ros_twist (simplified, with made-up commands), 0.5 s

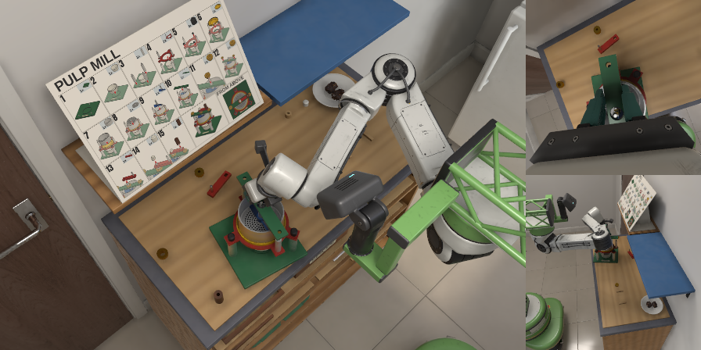R 750 192 231, 43 -3 -90, -22 -97 -7, 31. Base. Camera 259 621 1359, 39 -36 -85, -67 -74 0

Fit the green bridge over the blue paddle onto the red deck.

twist: {linear: {x: 0.001, y: 0.003, z: -0.024}, angular: {x: 0.00, y: 0.02, z: 0.00}}
gripper: {position: 0.001}
cmd_vel: {linear: {x: 0.000, y: 0.000}, angular: {z: 0.000}}
